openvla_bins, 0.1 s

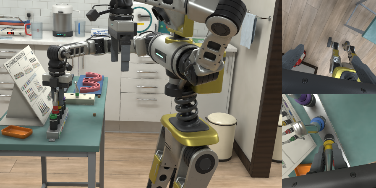R -349 35 1548, -5 95 30, 98 10 -14, 17. L -62 -91 1051, -5 95 30, -30 -30 90, 110. Base. Camera 626, 5 -95 -30

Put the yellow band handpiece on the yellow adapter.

128 129 128 128 128 128 71 128 128 128 128 128 128 255 128 128 128
